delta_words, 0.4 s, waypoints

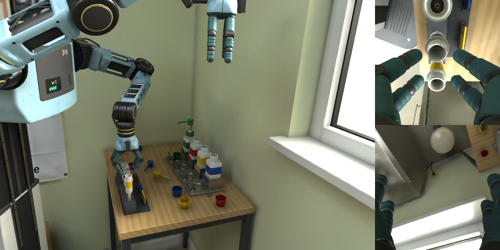R 74 41 669, 0 100 0, 7 0 100, 112, tips 19 -66 131, 19 66 131, -19 66 131, -19 -66 131. L -206 480 936, 0 100 0, 94 0 34, 35, tips 19 25 131, 19 -25 131, -19 -25 131, -19 26 131. Base. Camera 642, 1 31 95, 100 -4 0

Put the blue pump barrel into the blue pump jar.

R up 1 away 1 tipaway 0 L left 1 down 12 tipaway 0 close 25t500486497i500519495m500519495r500481495 B500500500
